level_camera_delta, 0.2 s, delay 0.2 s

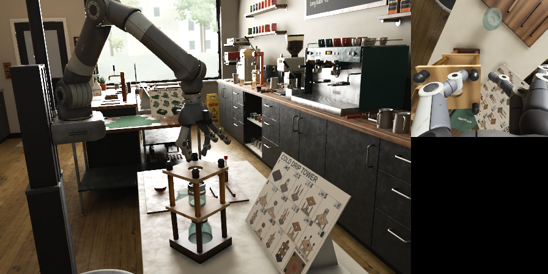R -42 340 1135, 3 100 4, 71 -5 70, 45, tips 0 -38 176, 30 122 160, 0 30 178, -30 123 158. Base. Camera 1427, -1 25 97, 100 4 0

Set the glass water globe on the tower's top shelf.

R495462513500500500496t500505501i500503497m500500500r500502498 B500500500
